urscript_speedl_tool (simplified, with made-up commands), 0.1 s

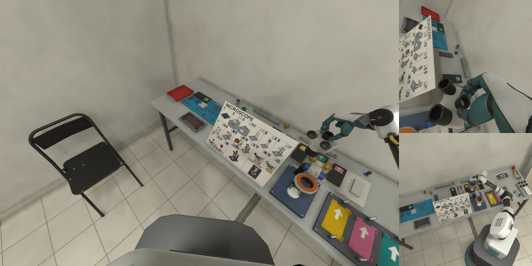R 512 443 371, 0 100 0, -10 0 100, 21, tips 15 29 125, 24 65 125, 7 65 125, -10 43 56, -22 42 51. Base. Camera 783, 0 76 65, 100 1 0

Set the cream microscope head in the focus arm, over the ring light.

speedl(in_tool([0.001, -0.006, -0.003, 0.00, 0.00, 0.00]), a=5)
rq_move(239)
set_thumb([0.000, 0.000, 0.000])
set_index([0.000, 0.000, 0.000])
set_middle([0.000, 0.000, 0.000])
set_ring([0.000, 0.000, 0.000])
set_little([0.000, 0.000, 0.000])
set_base([-0.136, -0.047, -0.13])
